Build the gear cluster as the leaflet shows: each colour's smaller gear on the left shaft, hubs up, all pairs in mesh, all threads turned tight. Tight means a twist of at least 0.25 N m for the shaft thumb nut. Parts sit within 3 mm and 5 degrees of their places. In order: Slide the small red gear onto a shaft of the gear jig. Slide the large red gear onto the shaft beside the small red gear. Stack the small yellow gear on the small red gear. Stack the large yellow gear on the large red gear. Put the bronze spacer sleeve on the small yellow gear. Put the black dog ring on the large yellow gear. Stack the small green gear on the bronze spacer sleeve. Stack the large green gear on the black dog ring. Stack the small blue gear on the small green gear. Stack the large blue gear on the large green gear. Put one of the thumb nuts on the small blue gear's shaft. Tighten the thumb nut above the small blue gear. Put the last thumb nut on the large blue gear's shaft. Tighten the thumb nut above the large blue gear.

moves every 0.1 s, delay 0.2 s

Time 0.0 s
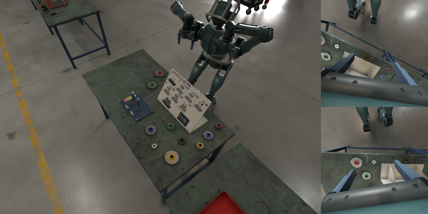C553 R550721562500600500578500437110e533680635 L610710518500600500577500437110e680679534

hold
R500498500 L500498500
R500491500e500491500 L500491500e500491500
R500483500e500482500 L500483500e500482500
R500477500e500478500 L500477500e500478500
R500474500e501479499 L500474500e498478501
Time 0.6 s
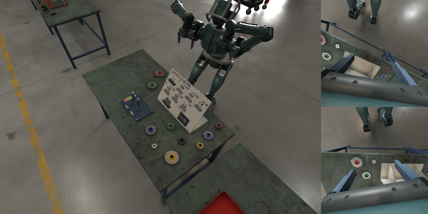C553 R550716562500600500578500437110e533676635 L610706518500600500577500437110e680675534

R500476500e501479499 L500476500e499479501
R500480500e500480500 L500480500e500480500
R500482500e500480500 L500482500e501481499
R500483500e499480500 L500483500e501481499
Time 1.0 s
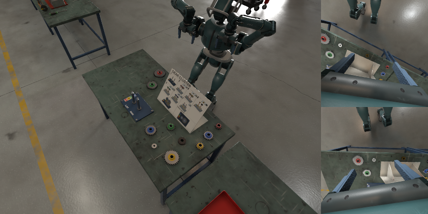C553 R550707563500600500578500437110e534669635 L610697518500600500577500436110e679667534

R500488500e498482501 L500488500e502483499
hold
R500500500
hold
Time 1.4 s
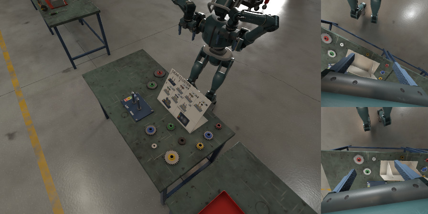C553 R550700563500600500578500437110e533660635 L610690518500600500577500437110e680659534

hold
hold
B501500502
B505503510
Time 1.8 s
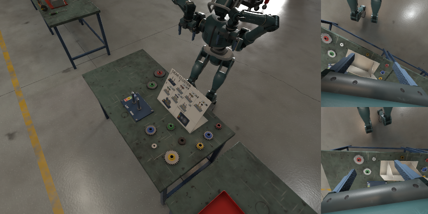C553 R550701563500600500578500437110e533660635 L610690518500600500577500437110e680659534

B512507523
B520510537
B526514549
B531517560
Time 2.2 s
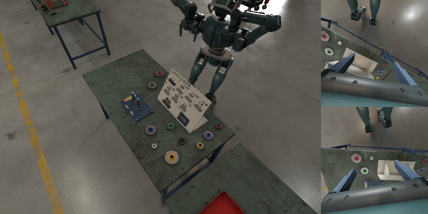C553 R552700555500600500581499441110e533660629 L615690513500600499580500440110e682659533

B535520567
L501500499 B537521571
B537521571
B535520569
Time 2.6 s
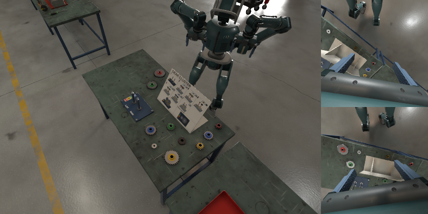C553 R565701525500600500590500457110e531660596 L634690496500600500590500457110e696659528

B532519563
B528516555
B523513546
B517509533
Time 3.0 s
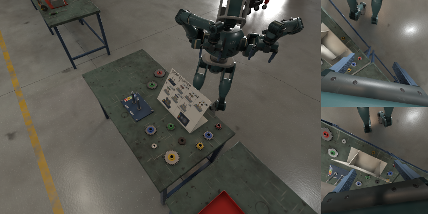C553 R585701495500600500597500477110e538660558 L659690481500600500597500476110e713659526

B510505518
hold
hold
hold
